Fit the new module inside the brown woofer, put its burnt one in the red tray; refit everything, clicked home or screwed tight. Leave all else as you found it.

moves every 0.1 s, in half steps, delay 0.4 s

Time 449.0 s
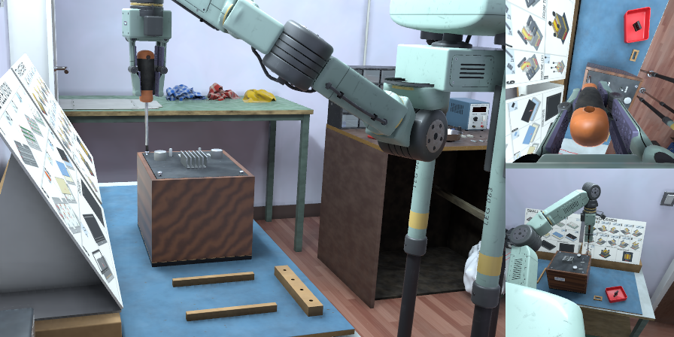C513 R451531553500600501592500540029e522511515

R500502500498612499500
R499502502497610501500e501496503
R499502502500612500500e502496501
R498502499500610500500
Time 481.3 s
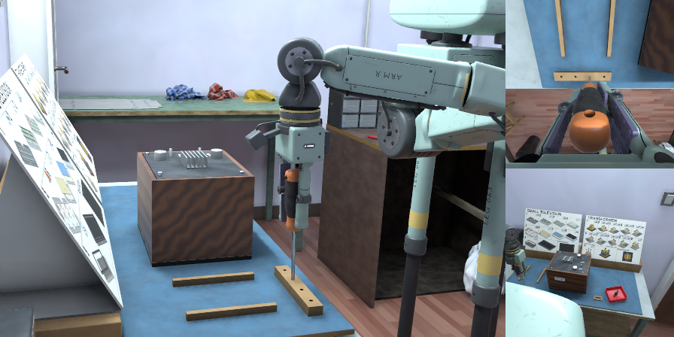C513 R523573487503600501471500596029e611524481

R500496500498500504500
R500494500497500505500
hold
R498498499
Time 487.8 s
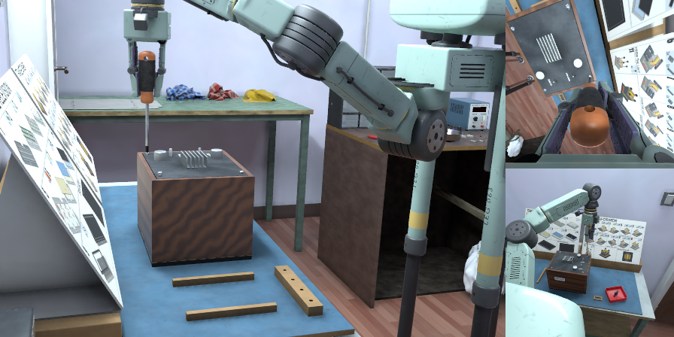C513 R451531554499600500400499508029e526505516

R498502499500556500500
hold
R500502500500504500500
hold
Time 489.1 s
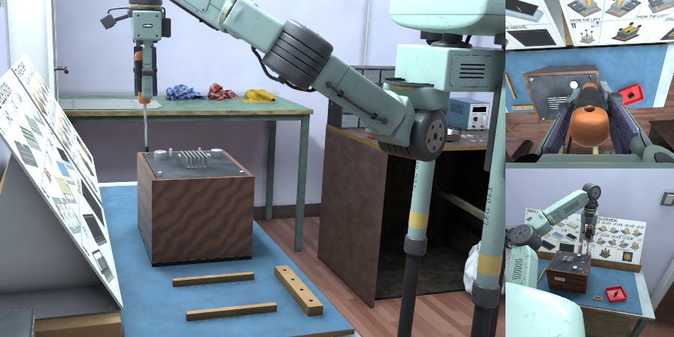C513 R451532553500600500493500600029e521512515

hold
hold
R499502502500542500500e502494501
R499502502500584500500
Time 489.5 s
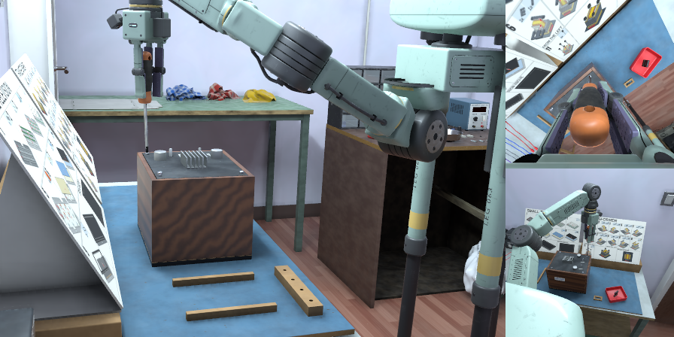C513 R451532553500600500545500589029e521512515

R499502502500600500500e499498502
R499502502500602500500e499496502
R499502502501602498500e499498502
R499502502501598498500
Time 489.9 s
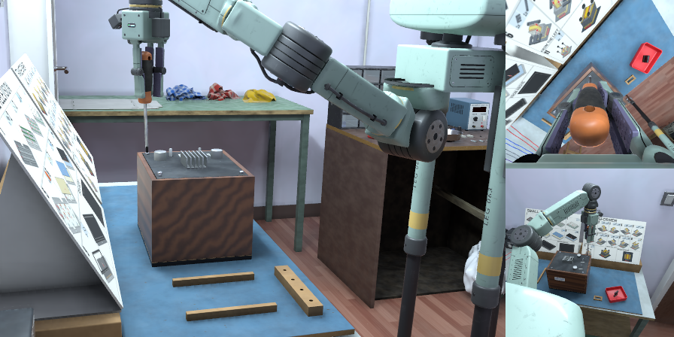C513 R451532553500600500555500583029e521511515

R500502500500562500500e500500500
R500502500500522500500
hold
R500502500500500500500
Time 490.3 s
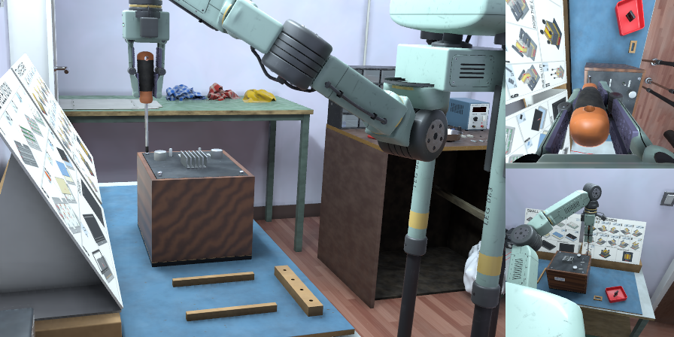C513 R450532554500600500597500524029e521511516

hold
R500502500500506500500
R500502500500538500500
R500502500500574500500e500500500
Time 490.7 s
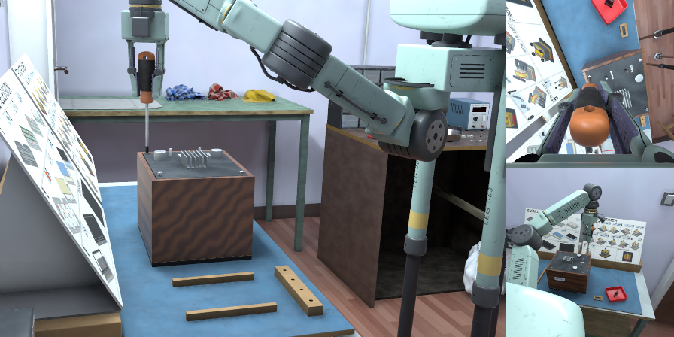C513 R450532554500600500600499496029e521511516

R500502500501594498500
R500502500500598500500e500498500
R499502502500600500500
R500502500500590500500e501498498
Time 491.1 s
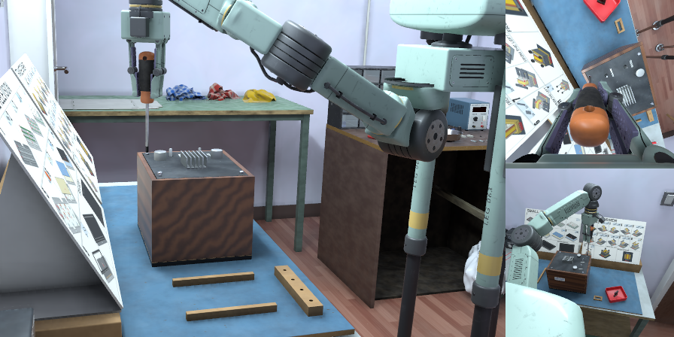C513 R450532554500600500595500469029e521511516

R500502500500558500500
hold
hold
hold
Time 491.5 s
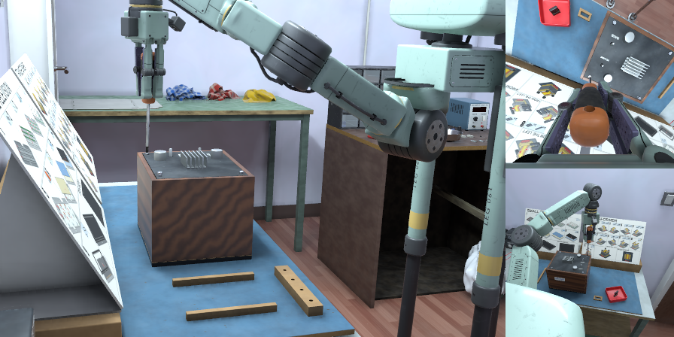C513 R451532554500600500552499415029e521511516

R500502500500546500500e500500500
R500502500500592500500
R500502500500610500500e501502498
R500502500500602500500
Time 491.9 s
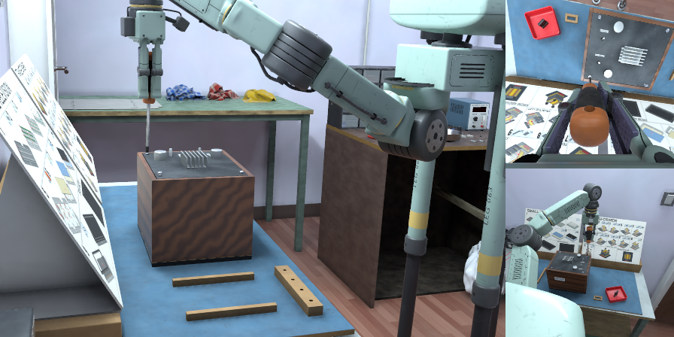C513 R451532554500600500543500410029e521511515

R500502500500566500500e502500496
hold
R500502500
hold
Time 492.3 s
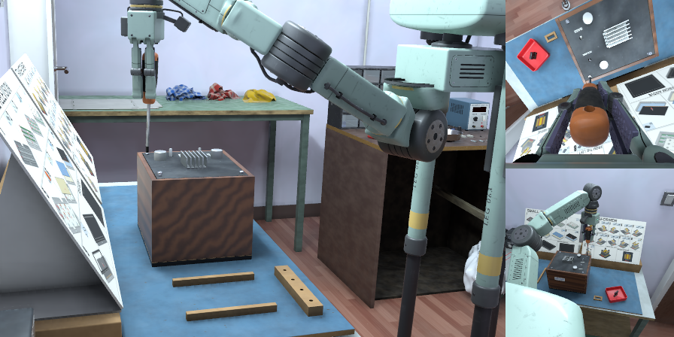C513 R451532554500600500474500403029e521512515

R500500500
R500496500500490500500
R500490500500476500500
R500490500500444500500
R499496502499414502500
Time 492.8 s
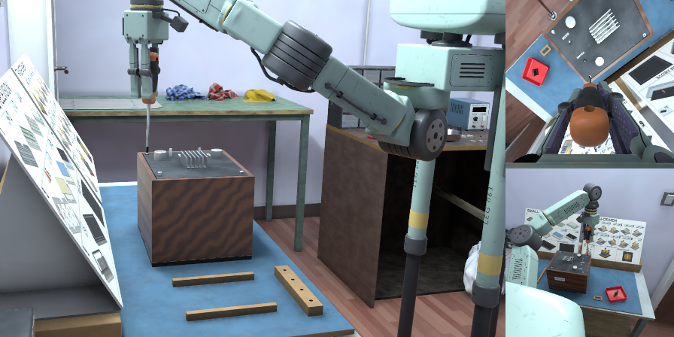C513 R451532554500600500463500407029e521511515

R497500501499398502500
R500500500500394500500
R501498498500396500500
R498498499500398500500e512478506
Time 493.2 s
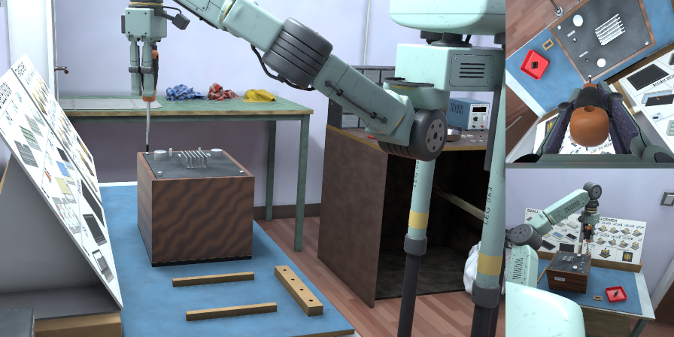C513 R451531554500600500491500400029e522509516

R498500499500396500500
R498500499500400500500
R501504498500424500500
R501508498502456501500
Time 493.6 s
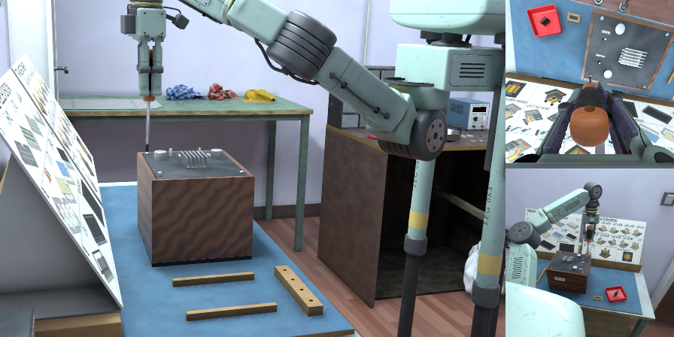C513 R451531554500600499563499422029e524505517

R500508500502512501500
R500504500500562500500
R501502503500586500500
R501502503500590500500
